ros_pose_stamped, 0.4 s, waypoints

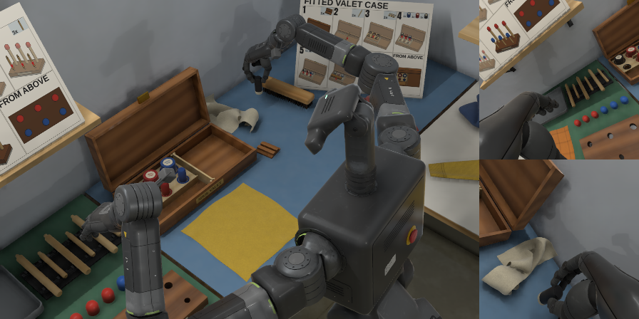R 629 -469 125, 0 0 -100, 95 31 0, 17, tips 15 29 124, 24 61 125, 6 61 125, -10 41 57, -21 40 52. L 380 386 357, 0 0 -100, -100 0 0, 96, tips 15 12 123, 21 -106 124, 4 -106 125, -13 -107 122, -28 -104 102. Base. Camera -424 986 1496, 45 -57 -69, -81 -58 -5
right_pose: {position: {x: 0.6291, y: -0.4694, z: 0.1253}, orientation: {x: 0.588, y: 0.809, z: -0.002, w: 0.002}}
right_gripper: {position: 0.0169}
right_thumb: {thumb_x: 0.0151, thumb_y: 0.0291, thumb_z: 0.1244}
right_index: {index_x: 0.0238, index_y: 0.0606, index_z: 0.1254}
right_middle: {middle_x: 0.0063, middle_y: 0.0613, middle_z: 0.1254}
right_ring: {ring_x: -0.0097, ring_y: 0.0410, ring_z: 0.0574}
right_little: {little_x: -0.0213, little_y: 0.0402, little_z: 0.0523}
left_pose: {position: {x: 0.3804, y: 0.3863, z: 0.3569}, orientation: {x: 0.707, y: -0.707, z: -0.001, w: 0.001}}
left_gripper: {position: 0.0960}
left_thumb: {thumb_x: 0.0150, thumb_y: 0.0120, thumb_z: 0.1231}
left_index: {index_x: 0.0211, index_y: -0.1057, index_z: 0.1242}
left_middle: {middle_x: 0.0040, middle_y: -0.1062, middle_z: 0.1253}
left_ring: {ring_x: -0.0126, ring_y: -0.1069, ring_z: 0.1215}
left_little: {little_x: -0.0282, little_y: -0.1044, little_z: 0.1022}
base: {forward: 0.0000, left: 0.0000, turn_left: 0.000}

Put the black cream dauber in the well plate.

right_pose: {position: {x: 0.6185, y: -0.4032, z: 0.1353}, orientation: {x: 0.587, y: 0.810, z: -0.003, w: 0.000}}
right_gripper: {position: 0.0027}
right_thumb: {thumb_x: 0.0161, thumb_y: 0.0396, thumb_z: 0.1215}
right_index: {index_x: 0.0231, index_y: 0.0570, index_z: 0.1244}
right_middle: {middle_x: 0.0060, middle_y: 0.0573, middle_z: 0.1243}
right_ring: {ring_x: -0.0098, ring_y: 0.0413, ring_z: 0.0570}
right_little: {little_x: -0.0213, little_y: 0.0413, little_z: 0.0511}
left_pose: {position: {x: 0.3806, y: 0.3865, z: 0.3567}, orientation: {x: 0.707, y: -0.707, z: 0.000, w: 0.001}}
base: {forward: 0.0000, left: 0.0001, turn_left: 0.001}
